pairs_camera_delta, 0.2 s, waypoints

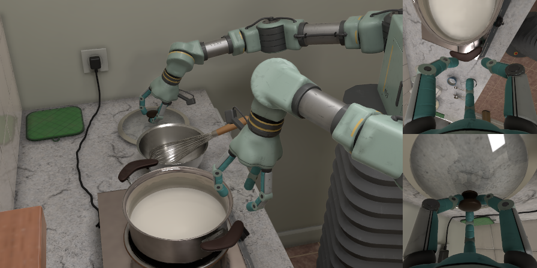R -158 -62 1682, -42 69 58, -63 23 -74, 29, tips 0 -22 146, 18 12 146, -20 11 146. L 76 110 985, -20 81 55, 48 -41 77, 49, tips 0 33 147, 28 -16 146, -28 -16 146. Camera 937, 0 -83 -56

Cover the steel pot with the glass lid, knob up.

R: position x=+0 y=+0 z=+0 rotation rx=+0.3 ry=+0.1 rz=-0.1 grip=-15 thumb thumb_x=+0 thumb_y=+10 thumb_z=-4 index index_x=-15 index_y=-10 index_z=-8 middle middle_x=+17 middle_y=-8 middle_z=-8 | L: position x=-6 y=+29 z=-59 rotation rx=-0.4 ry=+3.8 rz=-5.6 grip=+1 thumb thumb_x=+0 thumb_y=+0 thumb_z=+0 index index_x=-1 index_y=+0 index_z=+0 middle middle_x=+0 middle_y=+0 middle_z=+0
